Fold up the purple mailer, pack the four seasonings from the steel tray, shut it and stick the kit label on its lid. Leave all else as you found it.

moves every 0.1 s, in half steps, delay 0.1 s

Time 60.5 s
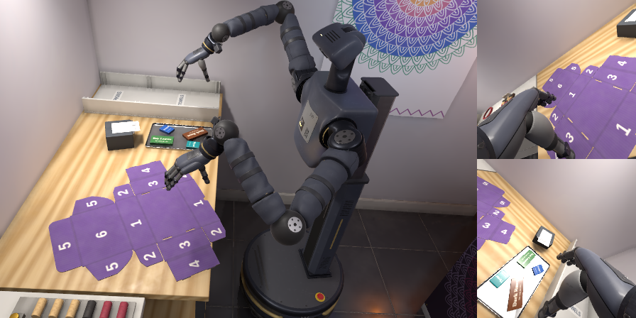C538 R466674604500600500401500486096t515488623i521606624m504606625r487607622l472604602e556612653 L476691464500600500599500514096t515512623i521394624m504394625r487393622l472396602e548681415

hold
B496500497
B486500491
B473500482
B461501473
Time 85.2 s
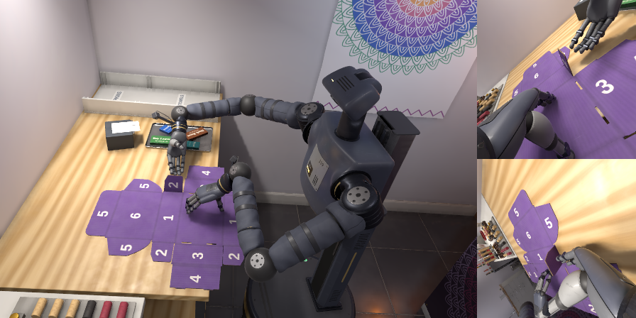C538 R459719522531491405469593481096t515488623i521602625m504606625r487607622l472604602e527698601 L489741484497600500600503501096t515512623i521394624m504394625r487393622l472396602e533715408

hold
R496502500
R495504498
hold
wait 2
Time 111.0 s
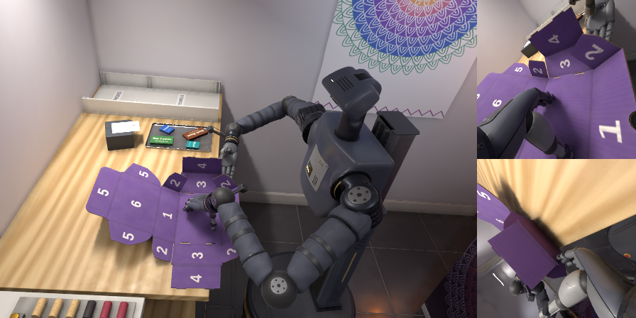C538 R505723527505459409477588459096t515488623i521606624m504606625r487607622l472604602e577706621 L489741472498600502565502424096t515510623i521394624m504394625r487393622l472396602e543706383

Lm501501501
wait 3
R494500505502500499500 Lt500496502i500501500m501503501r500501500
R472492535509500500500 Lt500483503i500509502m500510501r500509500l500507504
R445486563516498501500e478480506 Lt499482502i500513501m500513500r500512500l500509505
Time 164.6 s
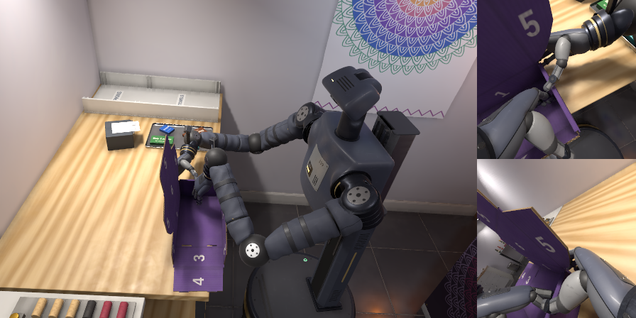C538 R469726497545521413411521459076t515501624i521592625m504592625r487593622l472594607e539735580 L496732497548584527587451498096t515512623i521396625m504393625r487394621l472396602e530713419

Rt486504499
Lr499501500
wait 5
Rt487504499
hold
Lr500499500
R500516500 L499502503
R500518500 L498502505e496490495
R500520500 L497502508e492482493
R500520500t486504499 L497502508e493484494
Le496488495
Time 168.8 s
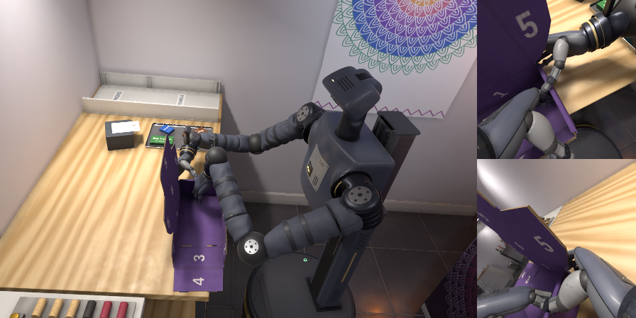C538 R469727497546521414411521458076t517501624i521592625m504592625r487593622l472594607e539735580 L496732498547584527587451499096t515512623i521395624m504393626r488393622l472396602e528709417

Li503505502
Li503508503
Lr499499500
Rt478506497 Lm500500499r500499500
Li503505501
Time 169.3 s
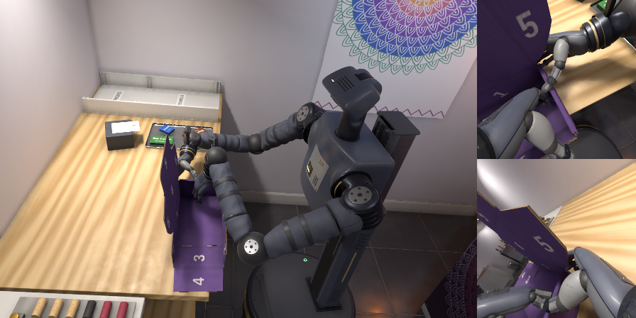C538 R469727497546521414411521458076t517501624i521592625m504592625r487593622l472594607e539735580 L496733498547584527587451499096t515512623i521399625m504394626r486394621l472396602e528709417

Lr500498500
hold
Li502504501r500498500
hold
Li502504501r501498500
hold
Li501503501r501497499
hold
Rt477506498
Li501501500
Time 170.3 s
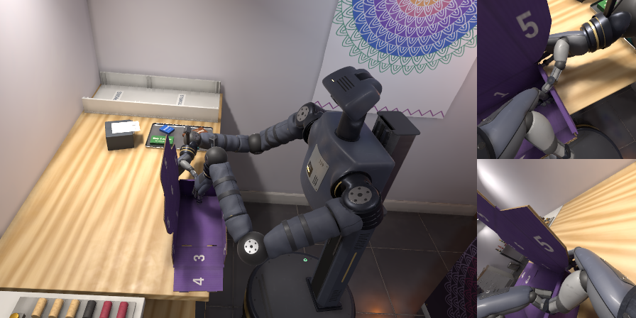C538 R469727497546521414411521458076t517501624i521592625m504592625r487593622l472594607e539735580 L496732498547584527587451499096t515512623i521403627m504394625r488393622l472396602e528709417

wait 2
Rt478507497 Li502500500
Li502501500
Lr500499500
Li501500500
Li501501500
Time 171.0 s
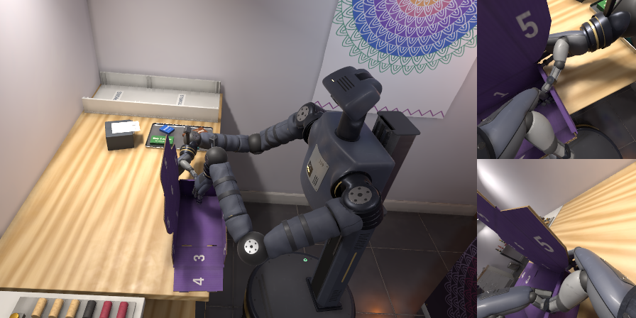C538 R469726497546521414411521458076t517501624i521592625m504592625r487593622l472594607e539735580 L496732498547584527587451499096t515512623i521403626m504394625r487393622l472396602e528709417

hold
Rt479506497
hold
Li501502501
hold
Li501503501r501500500
Li501504501
Li501503500
L498502505i501502500
L500500509i501500500e496492500
R501522502 L499500512r500500499e495486498
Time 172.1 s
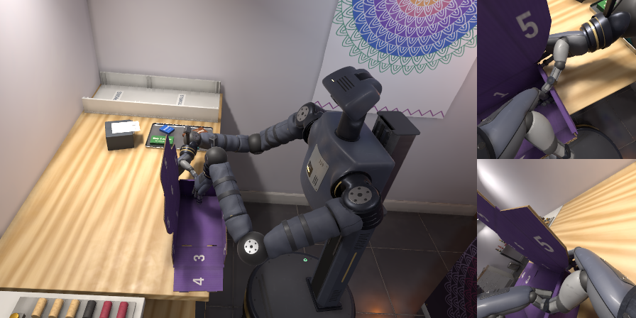C538 R469727497546521414411521458076t517501624i521592625m504592625r487593622l472594607e539735580 L496732498547584527587451499096t515512623i521405626m504394625r488393622l472396602e528709417

R500524500 L499500512e495484498
R502526499 L499500512i503499500r499500500e496488500
R502526499t479508497 Le496494502
Rt479509498 L498500510
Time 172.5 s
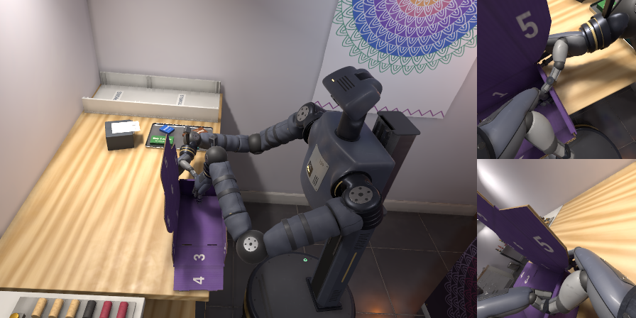C538 R469727497546521414412521458078t517499624i521592625m504592625r487593622l472594607e539735580 L496732499547584527587451500096t515512623i519405626m504394625r488393621l472396602e527706416

Li504499500
hold
Rt478510498
Li505499500
Rt478511498
hold
Li505498500
hold
Rt478511497 Lr500500501
hold
Rt477512497 Li506498499
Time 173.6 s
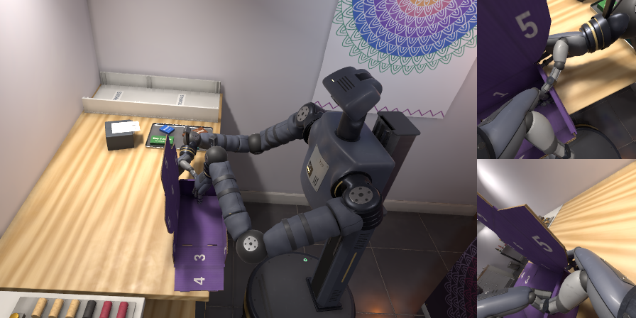C538 R469727497546521414412521458077t518500624i521592625m504592625r487593622l472594607e539735580 L496732499547584527587451500096t515512623i520404627m504394625r488393622l472396602e526705416

Rt477512498 Li506497499r499500500
hold
hold
hold
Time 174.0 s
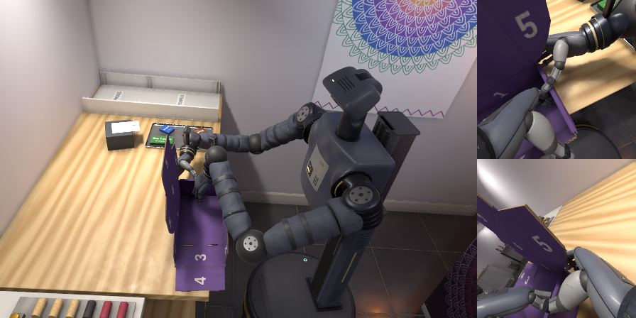C538 R469727497546521414412521458077t518500624i521592625m504592625r487593622l472594607e539735580 L496732499547584527587451500096t515512623i521404626m504394625r488393622l472396602e526705416

Li505498500r498500499
Rt477512497
Li505499500
Rt477513497 Lr501500500
Li504499500
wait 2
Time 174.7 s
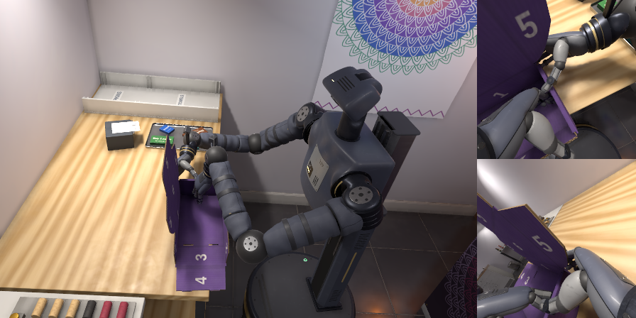C538 R469727497546521414412521458077t518500624i521592625m504592625r487593622l472594607e539735580 L496732499548584527587451500096t515512623i521404626m504394625r487394621l472396602e526705416

Rt476513498
L498500510
Rt476514498
Li503499500
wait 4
Rt477514497 Li503498499
hold
hold
Rt477514497 Li503499500
hold
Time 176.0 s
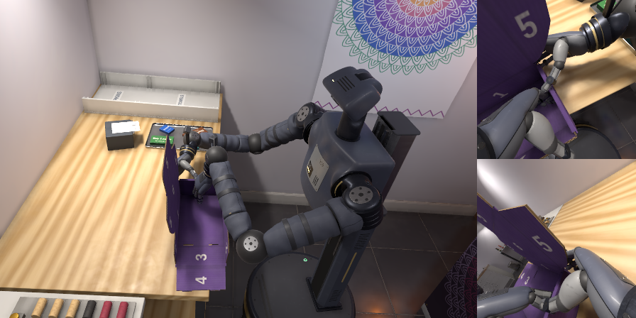C538 R469727497546521414412521458076t518501624i521592625m504592625r487593622l472594607e539735580 L496732499547584528587451500096t515512623i521403626m504394625r488394621l472396602e526706416

Li503500500
Li503501500
Li503501501
Rt477514497 Li503501501r500499500
Li503502501
hold
Li503501500
Rt477515497
Li503500500
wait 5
Lr500498500
hold
hold
hold
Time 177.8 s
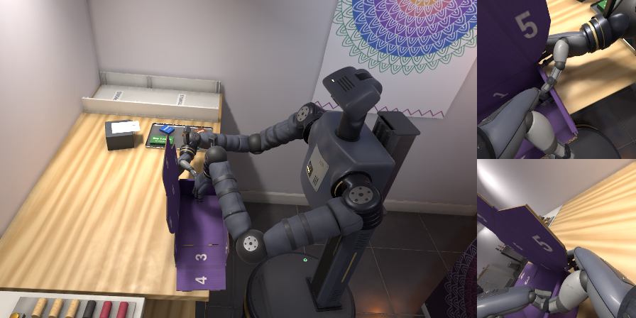C538 R469727497546521414412521458076t518501624i521592625m504592625r487593622l472594607e539735580 L496732499547584527587451500096t515512623i521404626m504394625r488394622l472396602e526706416

Li502500500
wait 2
R501520497 L502500504
R501516497 L509498500e499490487
R500514496 L518498501r499499499e499484483
R499512498t478514498 L523498503e499488487
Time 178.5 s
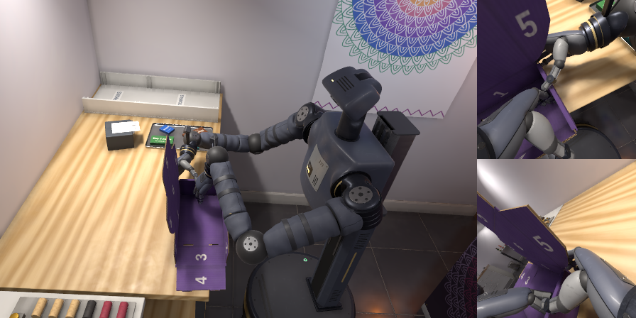C538 R469727497546521414412521458075t516502624i521592625m504592625r487593622l472594607e539735580 L498732499548584527587451499096t515512623i522403626m504394625r488392622l472396602e526705415

R499512498t479513498 L517500508r500501500e498494496
L509502511i501502500
R497520499t482511497 L503502512
Rt483511498 L501502511i502504501
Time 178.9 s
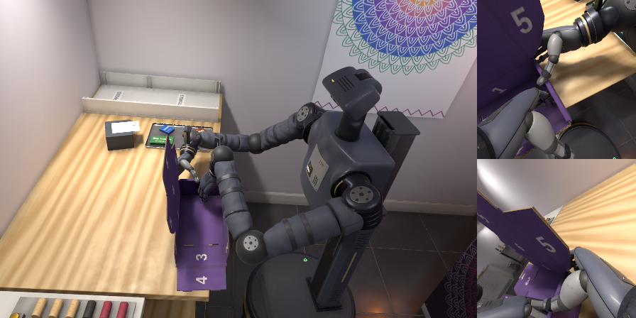C538 R469726497546522414412521458074t513503625i521592625m504592625r487593622l472594607e539735580 L501732500547584527587451499096t515512623i520402626m504394625r487393621l472396602e526703414

R500524500t484510498
R500528500 Li503505502
R499528498t484509498 Li503506501
R499526498 Li503506501
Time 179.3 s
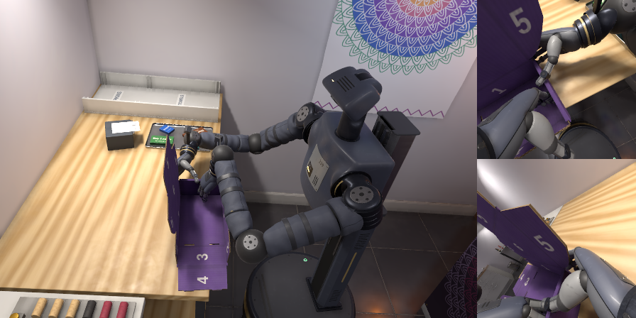C538 R469727497546521414411521458075t516503625i521592625m504592625r487593622l472594607e539735580 L501732500547584527587451500096t515512623i519402626m504394625r487393621l472396602e526703414

Li503506501
Rt481510498 Li504505501
hold
Rt480509498
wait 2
Li504505501
hold
Li505505501
Rt479509497
hold
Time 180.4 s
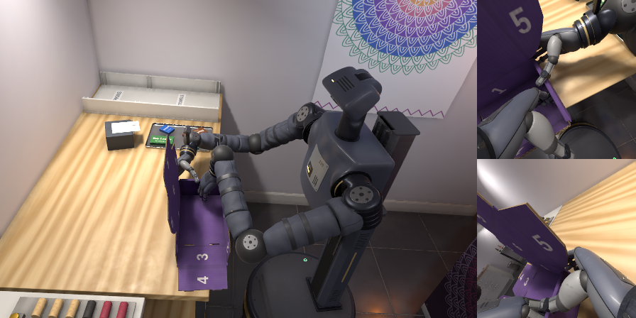C538 R469727497546521414412521458076t518501625i521592625m504592625r487593622l472594607e539735580 L501732500547584527587451500096t515512623i520404626m504394625r487393621l472396602e526703414

hold
hold
hold
hold
Rt478510498
Li503505501
hold
Rt478510498
hold
hold
hold
hold
Li502504501
hold
Rt477510497
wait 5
Rt477510498
hold
hold
Li503503501
hold
Rt476511497
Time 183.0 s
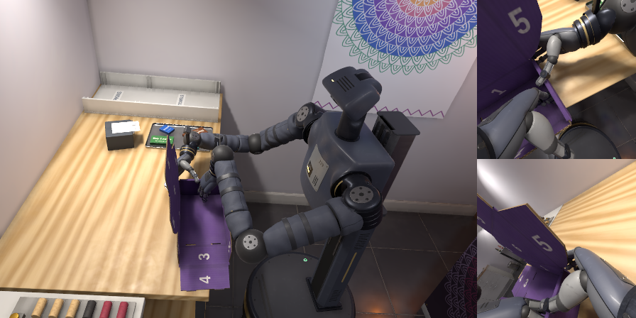C538 R469727497546521414412521458076t517501625i521592625m504592625r487593622l472594607e539735580 L501732501547584527587451500096t515512623i521404626m504394625r487393621l472396602e526703414

hold
Li503502500
Rt477511497 Li503501500
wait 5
Rt477510496
hold
hold
Rt477510497
hold
hold
hold
hold
Rt477509498
hold
Li504501500
hold
hold
Li504502501
Rt477510497
Li503503501
hold
Li503503501
hold
R502518499 L497502497i503502500
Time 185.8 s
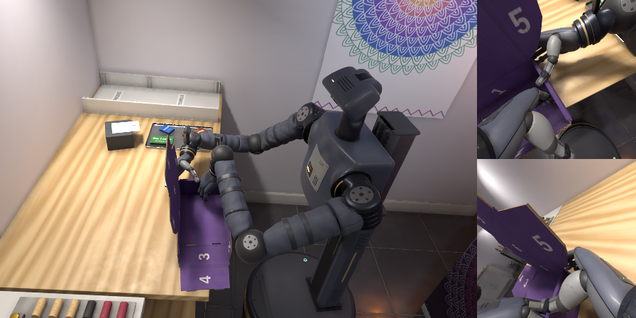C538 R469727497546521414412521458076t517501624i521592625m504592625r487593622l472594607e539735580 L501732500547584527587451500096t515512623i521404627m504394625r487393621l472396602e526703414

R502512499 L495502489i503501500
R499500498 L492500486
R499490498 L489500485i500495499
R497490503502494499500t483508498 L489502490i498491498
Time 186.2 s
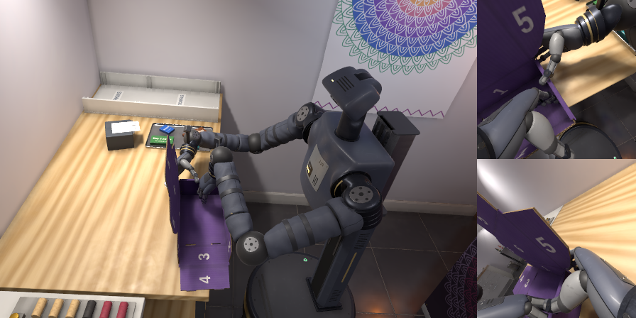C538 R469725497546522414412521458074t509503624i521592625m504592625r487593622l472594607e539735580 L500732498548584527587451498096t515512623i524405627m504394625r487393621l472396602e526703412

R496494511504490494500t488506498 L492502497i498491498
R496500511502492495500 Li498494498
R498502505t498500499 L498500501
Rt500498500
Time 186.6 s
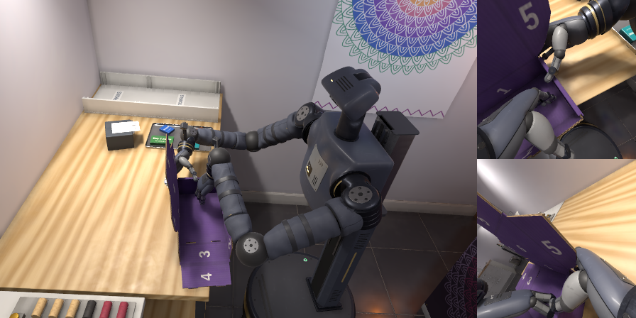C538 R469723498551522417415525454069t501508623i521592625m504592625r487593622l472594607e536732581 L499732498548584527587451498096t515512623i521397625m504394625r487393621l472396602e527703412

Rt503497500 Li500497499
Rt504496501
hold
Rt507496501
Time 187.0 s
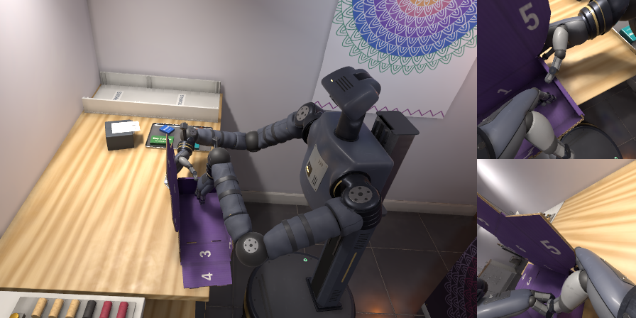C538 R469724498551522417415525454073t505504624i521592625m504592625r487593622l472594607e536732581 L499732498548584527587451498096t515512623i521396625m504394625r487393621l472396602e526703412

Rt509497500
hold
Rt504499500
hold
